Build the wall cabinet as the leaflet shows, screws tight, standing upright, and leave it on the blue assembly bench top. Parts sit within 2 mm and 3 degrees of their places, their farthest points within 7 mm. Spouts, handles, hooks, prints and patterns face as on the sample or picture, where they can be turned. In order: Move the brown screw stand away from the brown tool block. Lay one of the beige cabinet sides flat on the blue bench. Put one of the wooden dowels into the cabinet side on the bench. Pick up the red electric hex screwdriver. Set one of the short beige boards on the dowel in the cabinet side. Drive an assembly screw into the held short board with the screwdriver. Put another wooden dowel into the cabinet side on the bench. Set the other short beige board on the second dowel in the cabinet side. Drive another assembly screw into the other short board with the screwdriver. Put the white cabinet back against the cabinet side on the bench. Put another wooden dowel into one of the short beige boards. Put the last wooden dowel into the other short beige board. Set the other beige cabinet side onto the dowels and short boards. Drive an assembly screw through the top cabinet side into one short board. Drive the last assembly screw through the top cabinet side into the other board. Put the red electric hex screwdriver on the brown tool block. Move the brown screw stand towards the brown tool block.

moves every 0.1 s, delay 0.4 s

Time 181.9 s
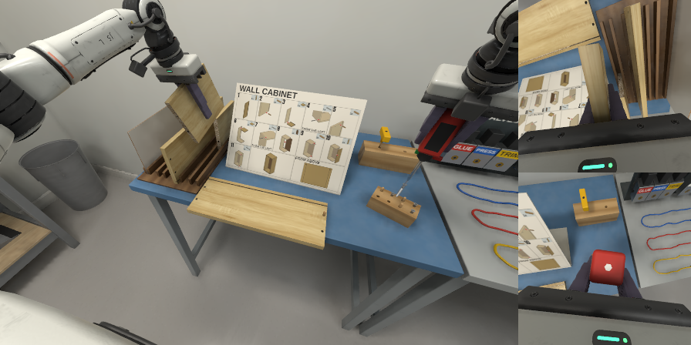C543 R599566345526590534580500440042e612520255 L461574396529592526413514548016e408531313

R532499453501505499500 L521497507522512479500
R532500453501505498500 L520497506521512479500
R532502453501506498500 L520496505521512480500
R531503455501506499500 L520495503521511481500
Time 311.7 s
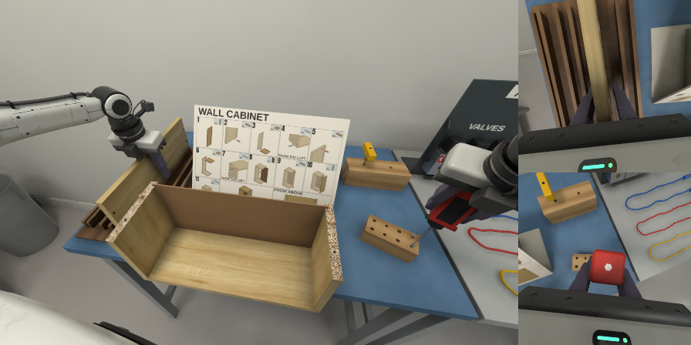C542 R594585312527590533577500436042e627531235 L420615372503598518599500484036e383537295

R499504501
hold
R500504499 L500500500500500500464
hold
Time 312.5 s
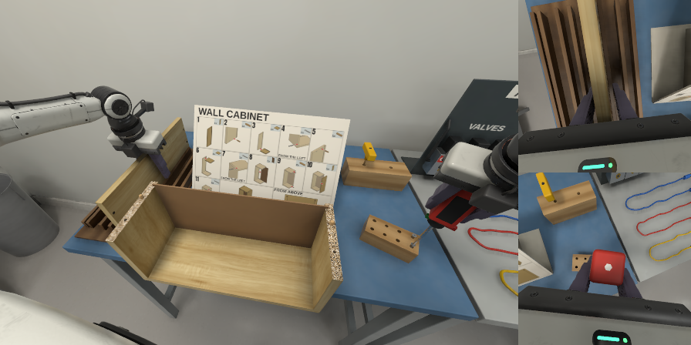C542 R595585312527591533577500436042e627531235 L420615372503598518599500484036e383537295

R500503499 L500499501
R500498499 L501493501
R501492499 L501483501
R501483500 L501465501500500500500
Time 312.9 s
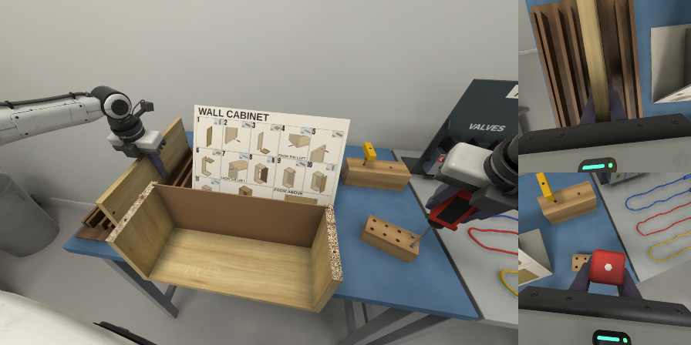C542 R595585312527590533577500436042e627531235 L420615372503598518599500484016e383537295

R500478499 L500450499
R500477499 L500443500
R500478499 L500443500e503484502
R500481500 L501443500e504483502
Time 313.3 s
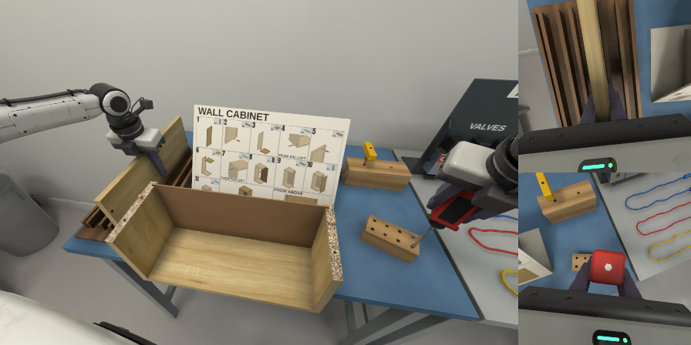C543 R595583312527591532577500436042e627530235 L420613372503598517599500484016e383536294

R501483499 L501443500e506484504
R508479495501501499500 L500445500e508483505
R518476490502503499500 L500450500
R533480483502504499500e509495473 L501462500
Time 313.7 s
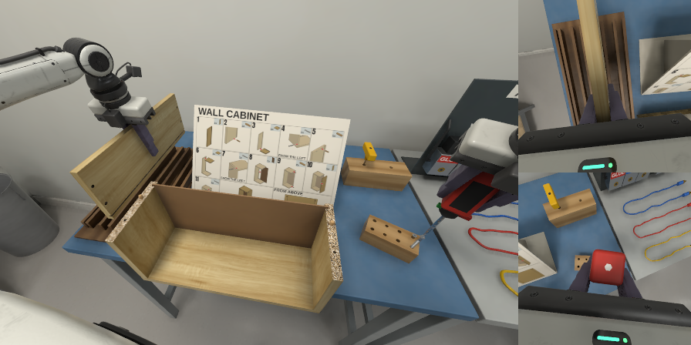C543 R595574312527591532577500436042e626527235 L420590372503599517599500484016e383531294

R545488477502505498500 L501476500
R550494475502506498500 L500488499
R550495475502506497500
R548495475502506497500
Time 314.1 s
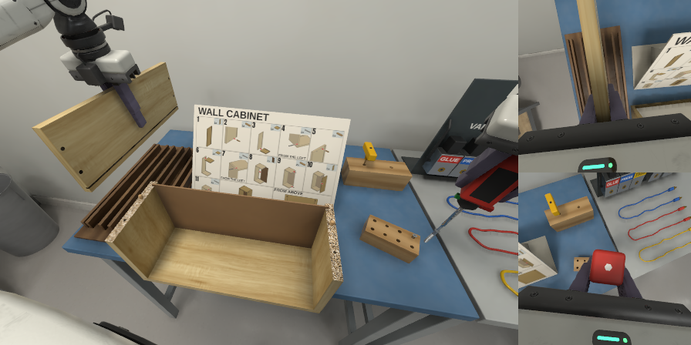C543 R599565310528590533576500435042e627524233 L420567372503599517599500484016e387524296

R543495477502506498500
R532496483501504498500
R520498490501503499500
R509498496
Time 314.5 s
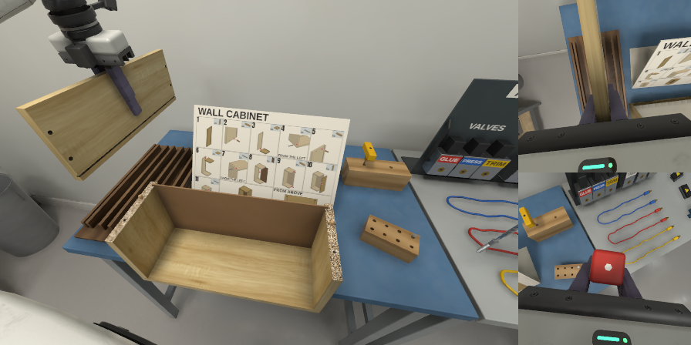C542 R620562300533588533570500429042e632527215 L420561372503598517599500484016e388522297

hold
R500499499500500499500
hold
hold
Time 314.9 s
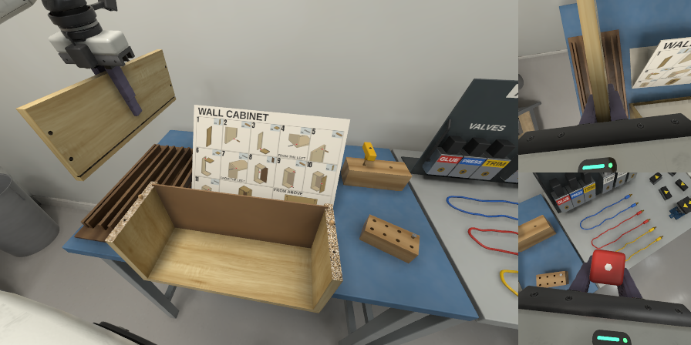C542 R634561292537587533566500424042e633530205 L420561372503598517599500484016e388522297

hold
hold
hold
L500497499
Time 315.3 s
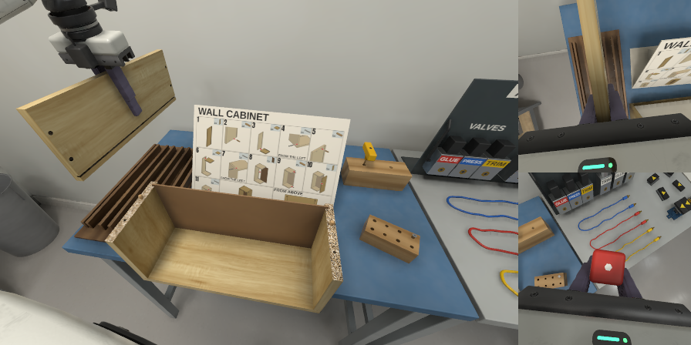C543 R635560292538586533565500424042e633530204 L420561372503598517599500484016e388522297

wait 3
B499500504
B497500513
B494500527
R498498500 L497498498 B491500541
B489499553
R498498500500499500500 L498497498 B487499562
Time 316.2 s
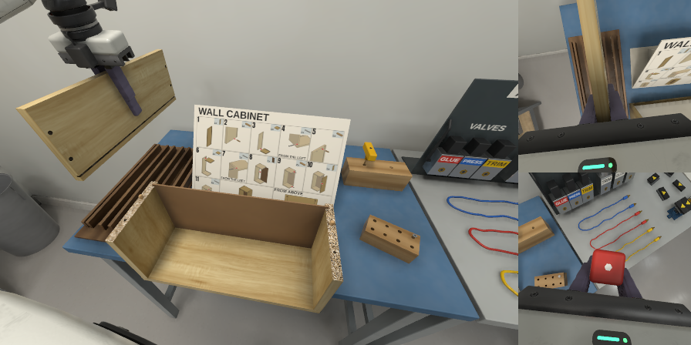C543 R635561292538586533565500424042e633530204 L420561372503598517599500484016e388522297

B486499568
B485499571
L499498499 B485499571
B485499568
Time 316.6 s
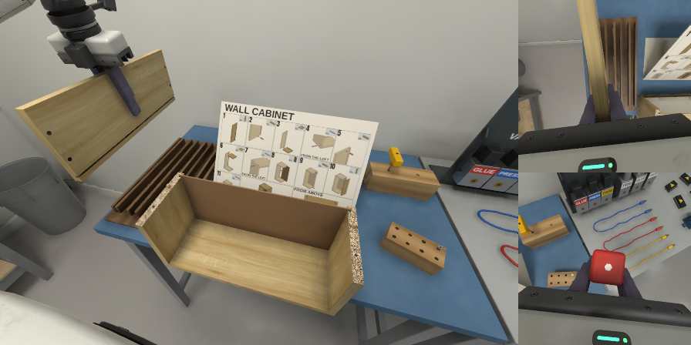C543 R635560292538586533565500424042e633530205 L419561372502598517599500484016e388522297

B487499562
B489500553
L502498500 B491500543
L502498500 B493500530
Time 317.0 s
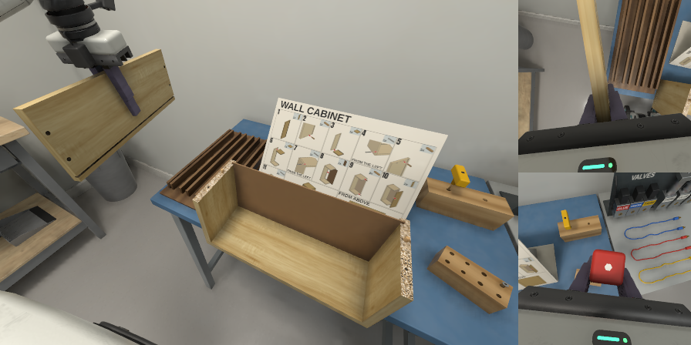C543 R635560293538587533566500425042e633530205 L419561372503598517599500484016e388522297

R501499498 B497500516
R502499497 L503497500
hold
hold
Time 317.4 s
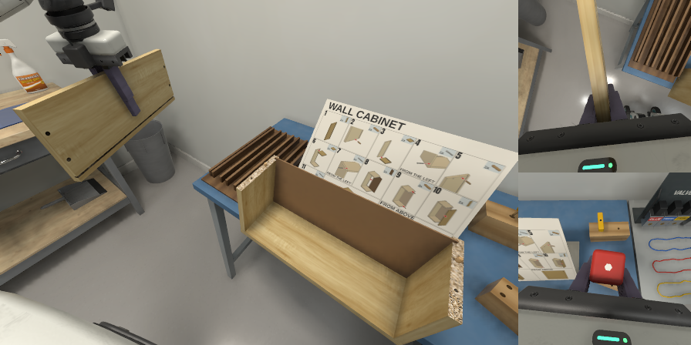C542 R635560293538587533566500425042e633530205 L419561372503598517599500484016e388522297

hold
R499499499500501500500
hold
hold
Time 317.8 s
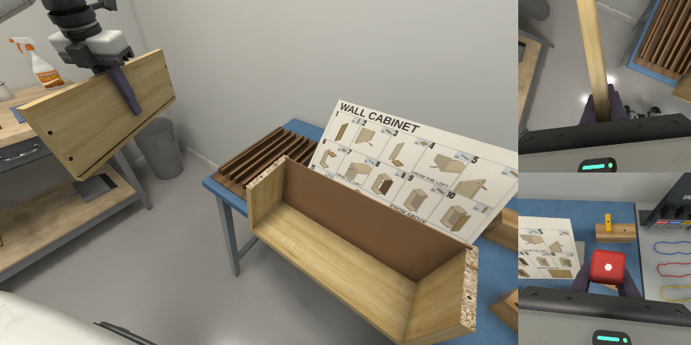C543 R635560292538587533566500425042e633530204 L420561372503598517599500484016e388522297

hold
hold
L506497496500503503500
L513497492500508506500
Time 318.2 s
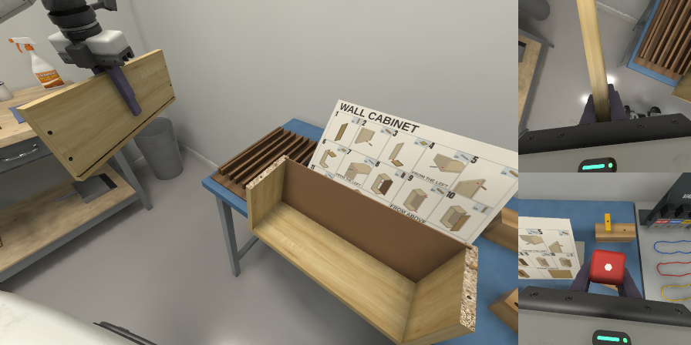C543 R635560292538587533565500424042e633530204 L420561372503598517599500484016e388522297

L525496486501514510500
L535495481501519514500
L542495478501523517500
L545495478502524517500e521486513
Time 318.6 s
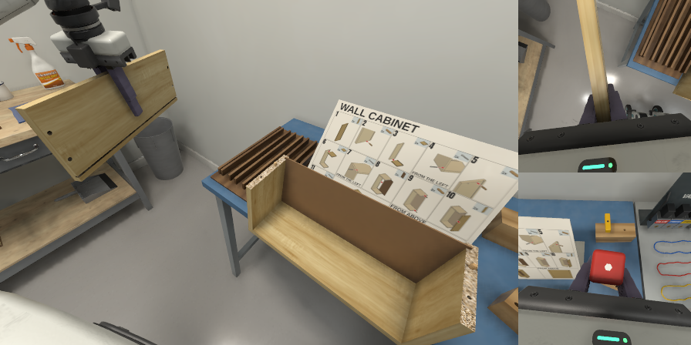C543 R635560292538587533565500424042e633530204 L422561371500599517598503481016e388522297

L546495478503525516500e522483511
L547494477505525515500e523478508
L548494478506526513500e524478507
L550494479508526511500e525477505
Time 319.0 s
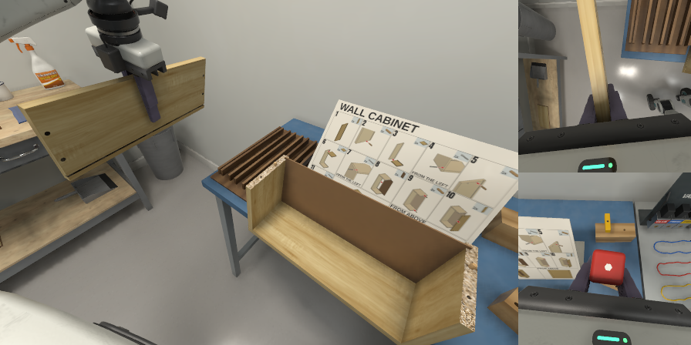C542 R635561292538587532565500424042e633530204 L437560363484596522584525453016e393519301

L551495479510526509500e525476502
L552495479511527507500e524480502
L553497478512527505500e524487504
R498498499 L554499479513526503500e525490505
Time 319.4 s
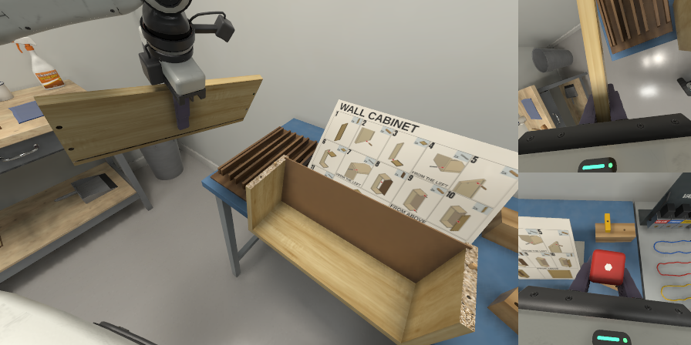C542 R635561292538587532565500424042e633530204 L459558354474589539552546428016e403510305

R492493497500498500500 L554501479514526500500e525493505
R484485495500496500500 L554503479515525499500e525495506
R471473492499494501500 L553505479516525497500e528498506
R460464489498491501500 L553506479517524495500e530502508
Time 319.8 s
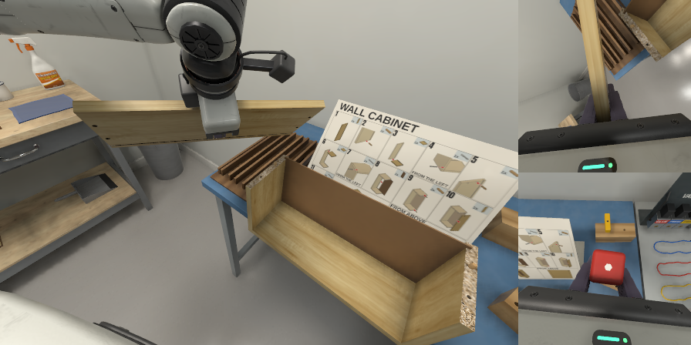C542 R635560292538587532565500424042e633530204 L482557344487576563515564425016e415502307

R454460488498489501500 L552507479518523492500e533507510
R452459487498489502500e494473512 L551509478518523491500e536515511
R451460486498489502500e490464507 L551509477518523491500e537524513
R449461486498488501500e486458502 L550508477518522490500e539527511
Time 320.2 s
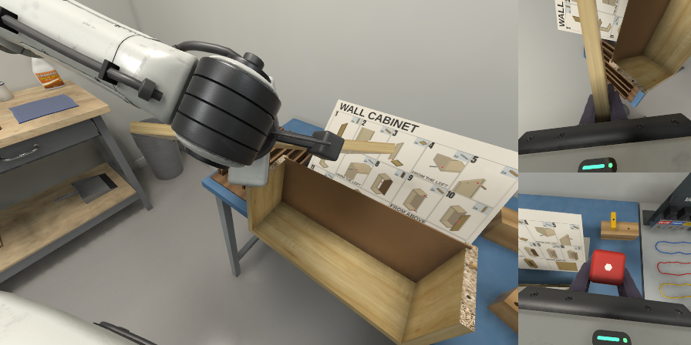C542 R625552289535587534571500429042e633528206 L506559335517558580490581443016e427500309

R448464485498488501500e483456498 L548508477518521488500e541527507
R447468484498488502500e482462500 L545509478517519488500e540527504
R449476485498489502500e484471505 L535513483514515491500e533526502
R455485488498490502500e487479508 L524517489510510494500e520530503
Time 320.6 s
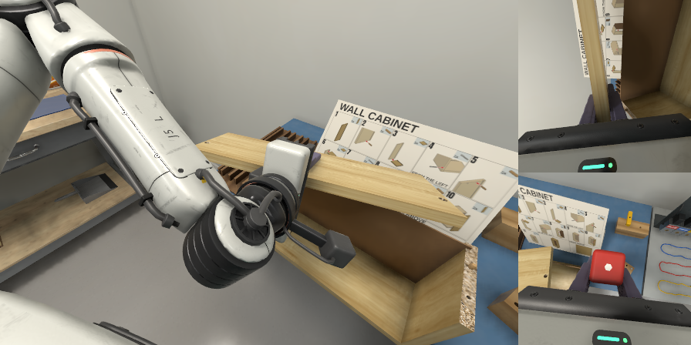C542 R604535284527589537582499443042e630516211 L530564325552530580487595472016e443506315

R472498493499493502500 L511518495505505497500e506533505
R488509497 L503517500e496530506
R497509499 L500509502e494518504
L499502501e498505501
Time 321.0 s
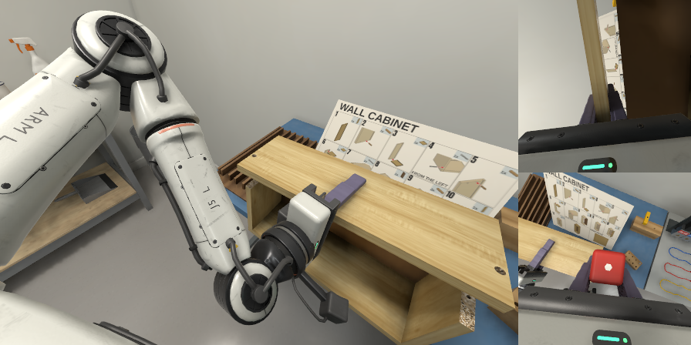C542 R582523277519590539591499457042e622499212 L548570316576503565498600497016e460518317

hold
hold
hold
hold
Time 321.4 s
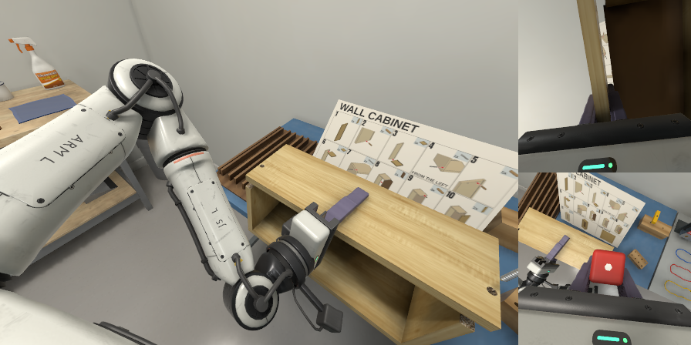C543 R577525276516591539592500461042e621498212 L550576314577500563500600500016e460530319

L500498501
L500498502
hold
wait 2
L499502499
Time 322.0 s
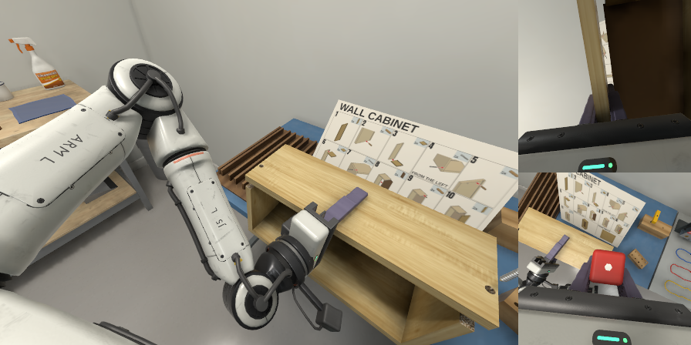C542 R577525276516591539592500461042e622498212 L550576315577500564500600500016e460530319

L499506499501501499500e496512502
L499507499e493515503
L499505500e492513503
L500503499e494511502
L500504499e496510501
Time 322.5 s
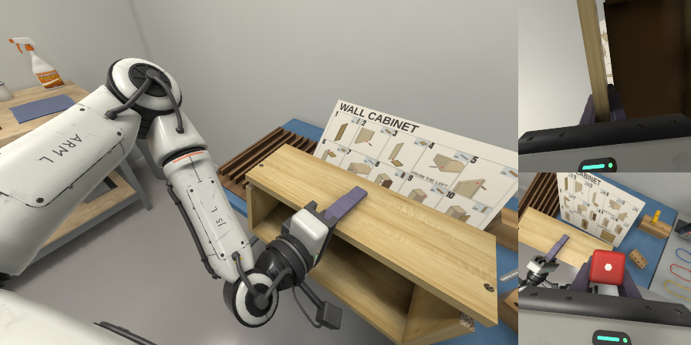C542 R577525276516591539592500461042e622498212 L549576315577500564500600500016e460531319

Le497507501
hold
hold
R500499499
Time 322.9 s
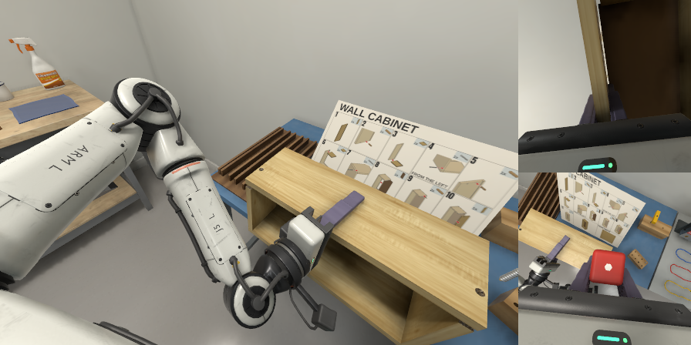C542 R577526276516591539592500461042e622498212 L549580315578499563501600501016e457537320

L500502499
L500504499
L500506499499501501500e495509500
L500509499e492512501
L500511499e494514500
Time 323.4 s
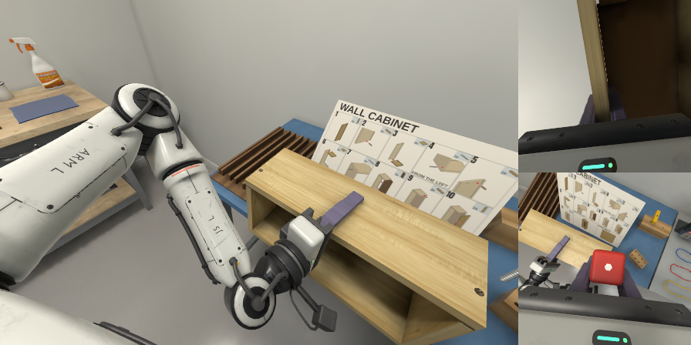C542 R577525276516591539592500461042e622498213 L549580315577499564501600501016e457539320

L500514499498501502500e495514499
L500515499e493514500
L500518499e495516499
L500519499e497517498
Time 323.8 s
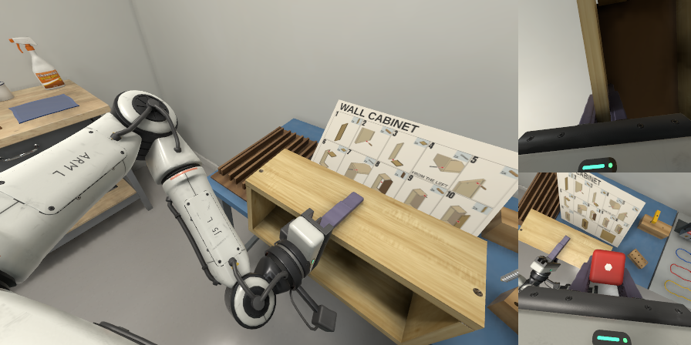C542 R577525276516591539592500461042e622498213 L549580316577499563501600501016e455541321

Le497514499
L500520499
hold
hold
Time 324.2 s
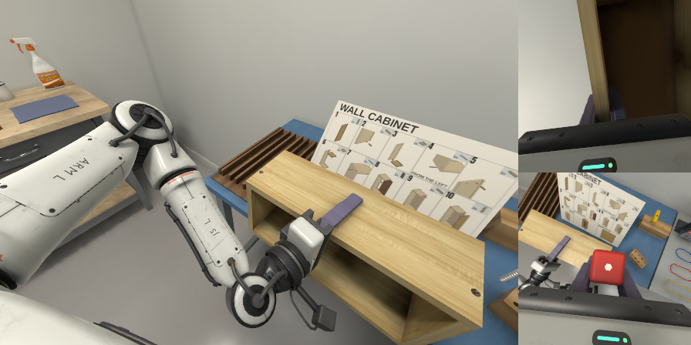C542 R577525276516591539592500461042e622498213 L550581316577500563500600500016e453545321

R501506502 L500515499
R501512502 L500510499499501501500
R502514502 L500504499500501500500
R501512501499500500500 L500500499
R500507500 L500499499
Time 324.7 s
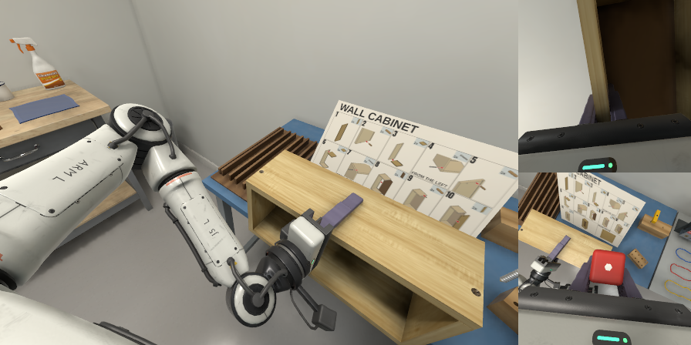C542 R577525276516591539592500461042e622498213 L550581316577500563500600500016e452546321

hold
hold
hold
hold
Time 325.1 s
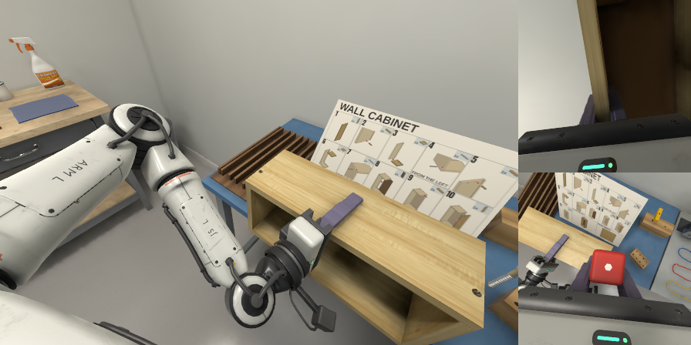C542 R577531276516591539592500461042e623500212 L549581315577500564500600500016e451546321

R500503499
R500506498501499499500
R500507498
R499507499501500500500
R499507499
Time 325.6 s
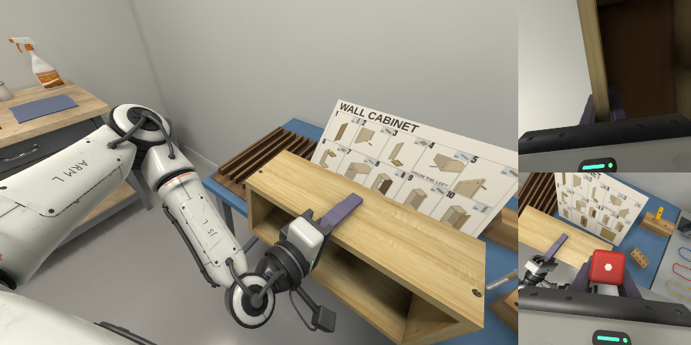C542 R577532276516591538592500461042e623500212 L549581315577500564500600500016e451546321

R500506499
R500505499
R499504500
R499502500
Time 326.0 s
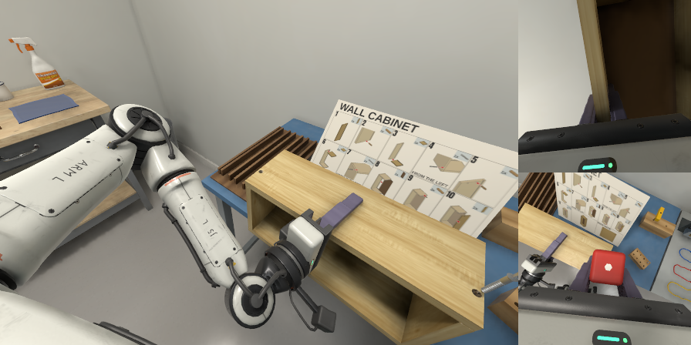C542 R577535276517590540593500462042e624502212 L549581315577500563500600500016e451546321

hold
hold
R500501499
R500503499
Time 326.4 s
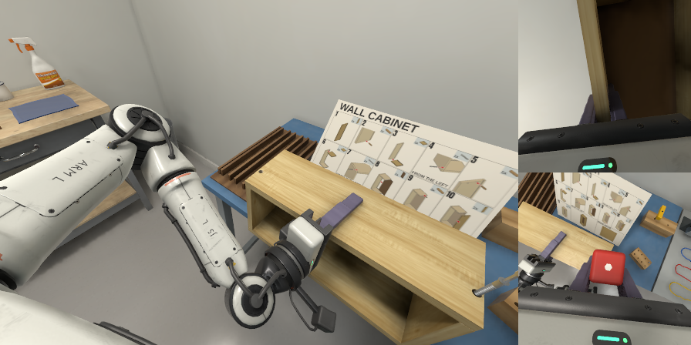C542 R577538276517590540592500462042e625503211 L549581315577500563500600500016e451546321

R500504499
R500504499
R500504500
R499504500
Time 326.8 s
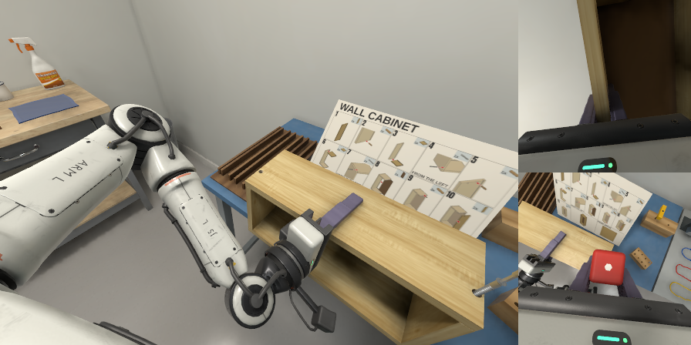C542 R577538276516590540592500462042e625504211 L549581315577500563500600500016e451546321

R499503499
R500503499
R500504499
R500505499
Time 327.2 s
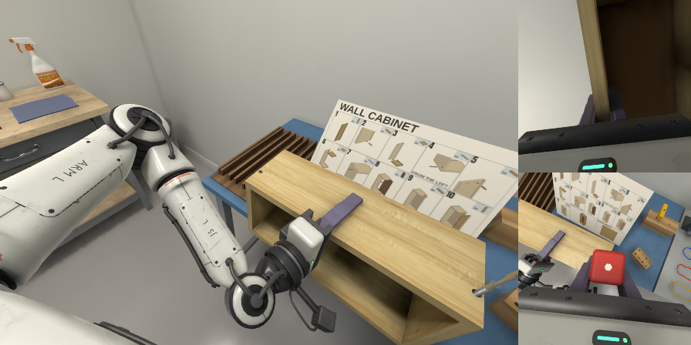C542 R577541276516590539592500462042e625505211 L549581315577500563500600500016e451546321

hold
R501506500e500500498
R501506500e500499498
R500507499
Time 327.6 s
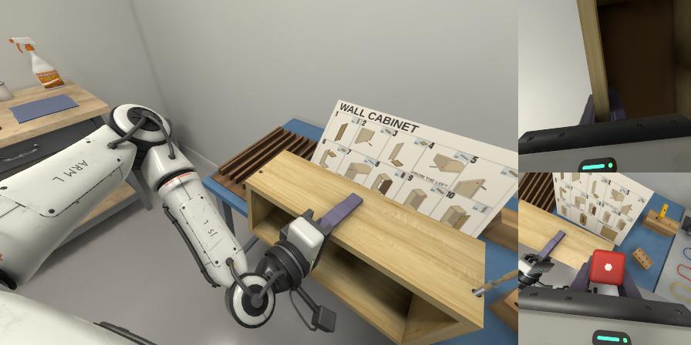C542 R577541276516590540593500462042e626505211 L549581315577500563500600500016e451546321

hold
R501507500
hold
hold
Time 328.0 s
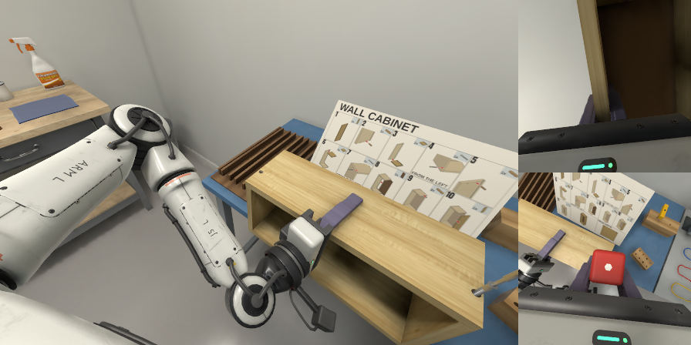C542 R577542276516590540593500463042e626505211 L549581316577500563500600500016e451547321

R500506500
R500506500
R501506500
R501506501
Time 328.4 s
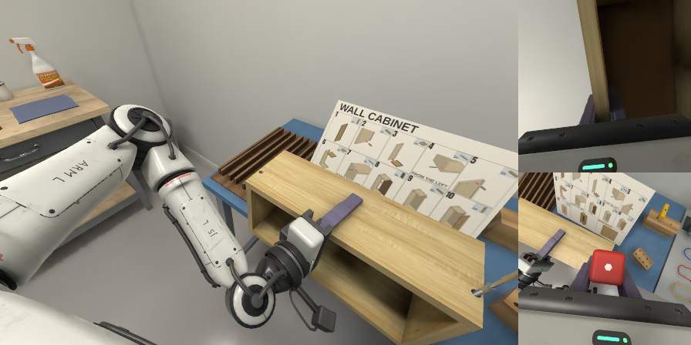C542 R577542276516590540593500463042e626505210 L549581316577500563500600500016e451547321

hold
R501506500
hold
R501506500
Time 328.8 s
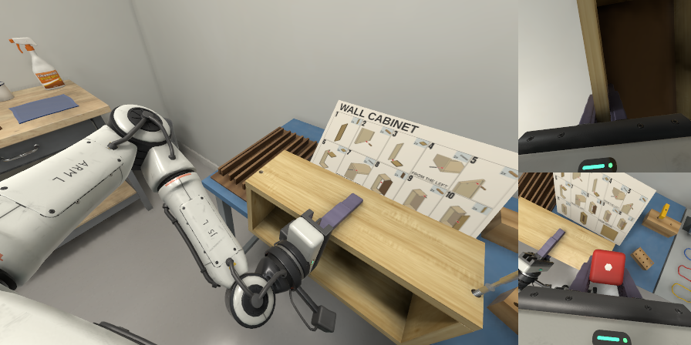C542 R577543276516590540593500463042e626505211 L549581316577500563500600500016e451547321

hold
hold
R501505500
R501505500
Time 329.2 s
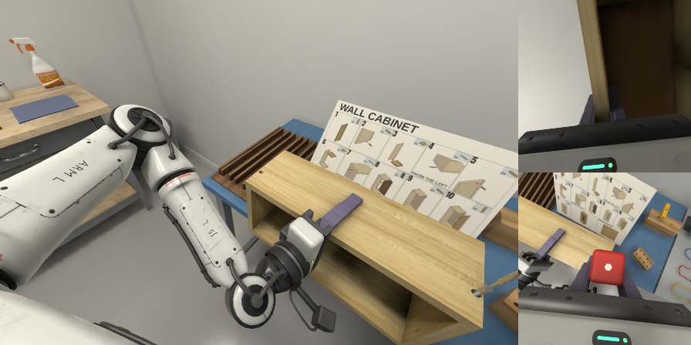C542 R577544276516590540593500463042e626506210 L549581316577500563500600500016e451547321

R501505500
R501505500
R501505500
R501505500
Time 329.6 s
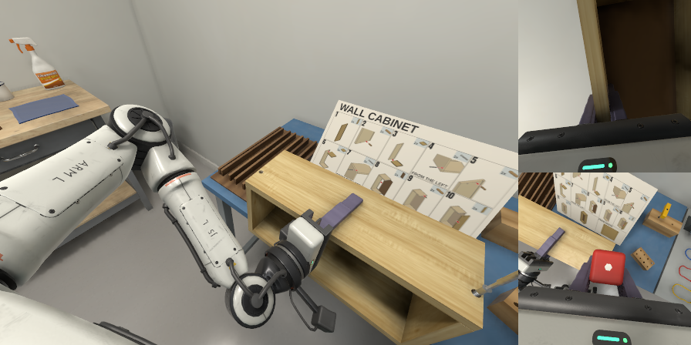C542 R577544276516590540593500464042e626506210 L549581315577500563500600500016e451547321

hold
R501505501
hold
R501505500
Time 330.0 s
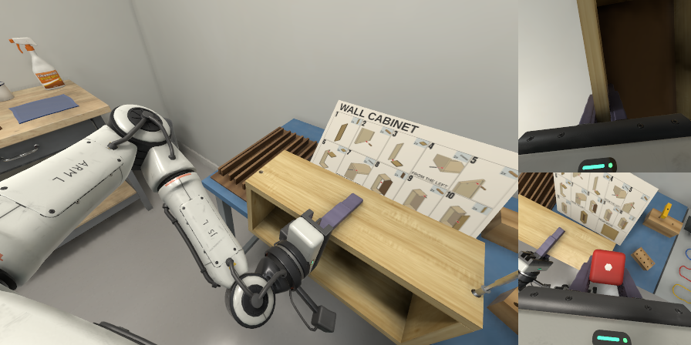C542 R577545276516590540593500464042e627506210 L549581316577500563500600500016e451547321

hold
R501505500
hold
R501505501
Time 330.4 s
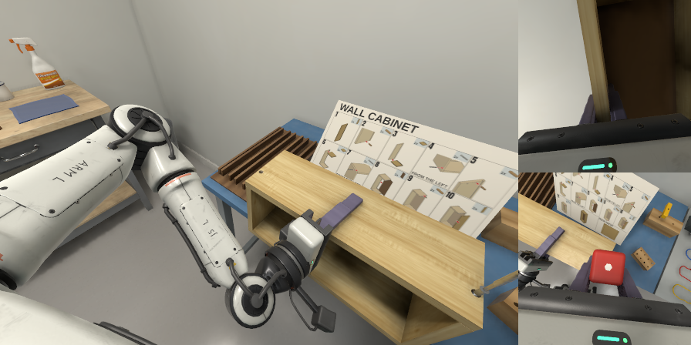C542 R577545276516590540593500464042e627507211 L549581316577500563500600500016e451547321

hold
R501505501
hold
R501505500
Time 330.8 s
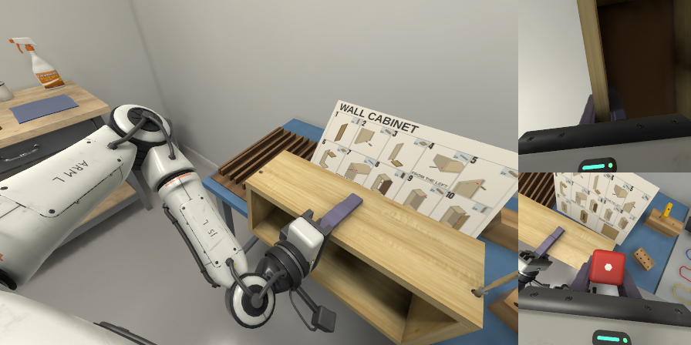C542 R577546276516590540593500464042e627507210 L549581316577500563500600500016e451547321

hold
R502505500
R502505501
R501505501
